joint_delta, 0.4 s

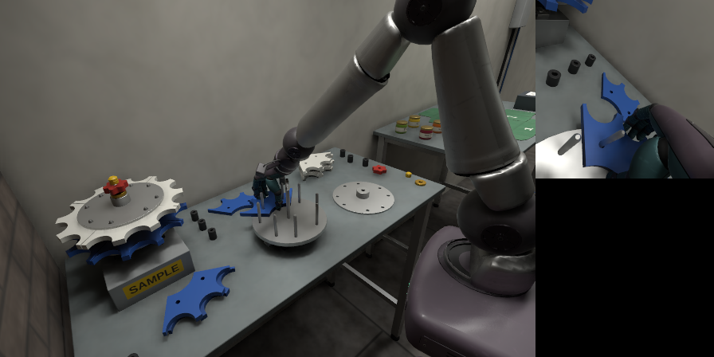R joints -5 26 -7 111 -21 7 28, 567 -10 915, 0 -1 -100, 99 -14 0, 59, tips 15 9 125, 20 86 125, 4 79 125, -12 84 122, -27 79 110. Torso joints 645. Base. Camera 112 516 1374, 57 -67 -48, -79 -61 -8

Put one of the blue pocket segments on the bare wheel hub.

R510484513497503518493518t500492500i501507500m500512500r499508500l500513499 B500500500
